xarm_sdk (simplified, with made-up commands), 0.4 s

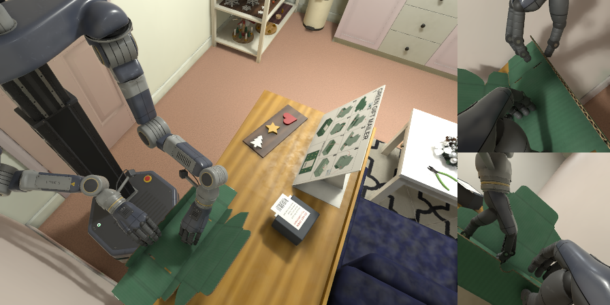R 411 -69 69, 57 0 -82, 82 1 57, 28, tips 16 26 124, 21 69 125, 4 69 125, -12 69 122, -27 72 110. L 486 34 17, 2 0 -100, -8 100 0, 67, tips 16 -7 124, 21 -89 125, 4 -89 125, -12 -89 122, -28 -90 109. Base. Camera 727 -129 933, -30 45 -84, 80 61 3
right.set_servo_cartesian([411.2, -69.1, 68.5, 145.4, 0.6, 90.6])
right.set_gripper_position(248)
right.move_thumb(15.6, 25.7, 124.3)
right.move_index(20.8, 68.7, 125.3)
right.move_middle(4.1, 68.8, 125.2)
right.move_ring(-12.4, 69.1, 121.9)
right.move_little(-27.4, 71.5, 109.5)
left.set_servo_cartesian([485.9, 34.0, 16.7, -179.8, 1.0, -175.6])
left.set_gripper_position(592)
left.move_thumb(15.8, -7.1, 123.9)
left.move_index(20.5, -89.0, 125.0)
left.move_middle(3.8, -89.0, 124.7)
left.move_ring(-12.4, -89.3, 121.6)
left.move_little(-27.5, -90.2, 108.9)
base.move(0.0, 0.0, 0.0)

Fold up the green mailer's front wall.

right.set_servo_cartesian([403.1, -75.3, 48.9, 161.3, 0.8, 97.7])
right.set_gripper_position(260)
right.move_thumb(14.6, 24.0, 124.4)
right.move_index(20.8, 68.6, 125.3)
right.move_middle(4.1, 68.7, 125.2)
right.move_little(-27.4, 71.4, 109.5)
left.set_servo_cartesian([483.5, 36.9, 12.2, -180.5, 0.2, -175.9])
left.set_gripper_position(601)
left.move_thumb(14.8, -5.3, 124.0)
left.move_index(21.4, -88.0, 125.3)
left.move_middle(3.8, -88.3, 124.9)
left.move_ring(-12.4, -89.4, 121.6)
left.move_little(-27.9, -91.8, 108.8)
base.move(-0.2, 0.1, 0.0)
